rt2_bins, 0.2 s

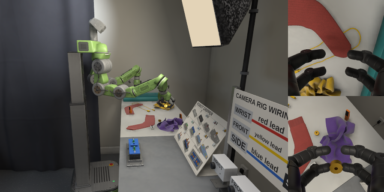R 535 -350 193, 37 44 -82, 77 -64 0, 16, tips 18 -16 131, 18 16 131, -18 17 131, -18 -18 131. L 447 300 139, 0 0 -100, 11 99 0, 36, tips 18 26 130, 18 -26 131, -18 -26 130, -18 26 131. Base. Camera 30 -1614 604, 24 94 -25, 97 -25 2

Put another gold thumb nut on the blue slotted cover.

0 129 129 128 128 128 128 224 128 128 128 128 128 128 128 127 128 128 128 128 129 129 128 128 128 128 182 128 128 128 128 128 128 128 128 128 128 128 128 92 133 110
